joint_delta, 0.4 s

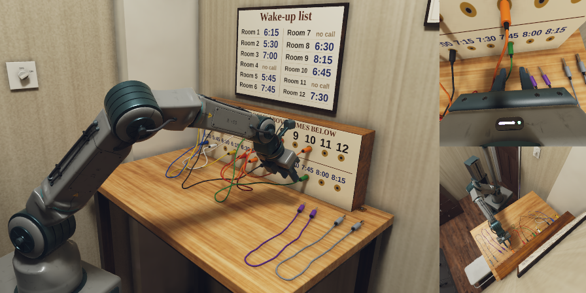R joints 80 37 55 89 -33 30 1, 586 -419 89, 61 -22 -76, -34 -94 0, 29. Torso joints 305. Camera -379 -719 497, 83 47 -31, 49 -87 2

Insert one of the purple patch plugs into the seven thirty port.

R680444626615555491428493
